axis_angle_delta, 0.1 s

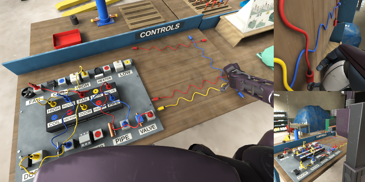R 537 -547 24, 20 -75 -63, 97 26 0, 16, tips 13 19 105, 13 59 105, 6 36 63, -8 34 56, -18 33 50. Base. Head 0 62. Camera 115 -4 609, 47 0 -88, 0 -100 0

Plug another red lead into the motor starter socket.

position: 0.1 -0.3 -1.1; rotation: 0.37 -0.78 -0.51 0.1; gripper: 1.6; thumb: 0.0 0.0 0.0; index: 0.0 0.0 0.1; middle: 0.0 0.0 0.0; ring: 0.0 0.0 0.0; little: 0.0 0.0 -0.1
base: 0.0 0.0 0.0
head: 0.1 -0.1
